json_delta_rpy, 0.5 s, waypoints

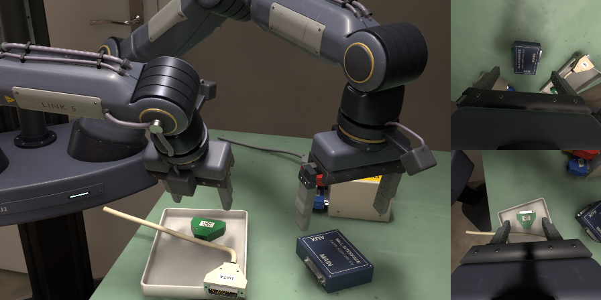R 445 218 81, -37 31 -88, 64 77 0, 68. L 589 367 103, -17 1 -99, -6 -100 0, 110. Camera 1034 8 460, -83 35 -43, 39 92 0

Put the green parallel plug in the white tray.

{"right": {"position": {"x": 4.6, "y": -3.7, "z": 22.1}, "rotation": {"roll": 0.0, "pitch": 0.1, "yaw": 0.0}}, "left": {"position": {"x": 0.2, "y": 0.1, "z": -0.2}, "rotation": {"roll": 0.1, "pitch": 0.0, "yaw": 0.0}}}
